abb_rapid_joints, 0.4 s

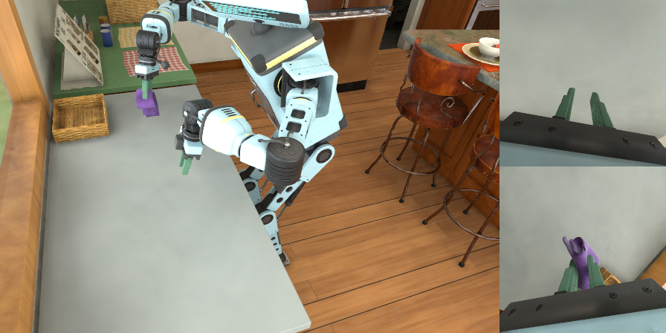R joints 127 49 -103 111 -86 66 -86, 507 -182 955, 17 25 -95, 52 80 30, 18. L joints 112 62 -86 127 76 -85 64, 453 266 940, 26 -1 -97, 3 100 0, 30. Torso joints 412. Base. Camera 596 1180 1741, -28 -70 -65, -94 33 5
T_ROB_R: MoveAbsJ [127.3,49.5,-102.5,111.4,-86.1,66.3,-85.9], vmax, fine, tool0;
T_ROB_R: g_MoveTo 18.1;
T_ROB_L: MoveAbsJ [112.2,62.3,-86.1,127.3,75.6,-84.8,63.8], vmax, fine, tool0;
T_ROB_L: g_MoveTo 30.0;
Set_torso [412.0];
Set_base [0.0,0.0,0.0];

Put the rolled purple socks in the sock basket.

T_ROB_R: MoveAbsJ [127.3,48.0,-101.7,107.1,-85.9,66.9,-87.8], vmax, fine, tool0;
T_ROB_R: g_MoveTo 17.9;
Set_base [-0.1,-0.1,0.0];
